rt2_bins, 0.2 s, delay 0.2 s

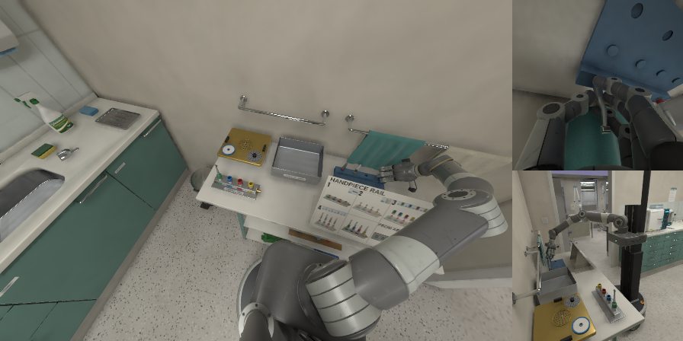R 762 -339 75, 36 29 -89, -43 89 11, 10, tips 0 -15 175, 30 1 175, 0 19 179, -30 1 175. Base. Camera 8 180 903, 54 19 -82, 33 -95 0

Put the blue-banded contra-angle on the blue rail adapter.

0 128 128 141 128 128 128 255 128 128 128 128 128 128 128 128 128 128 128 128 128 128 128
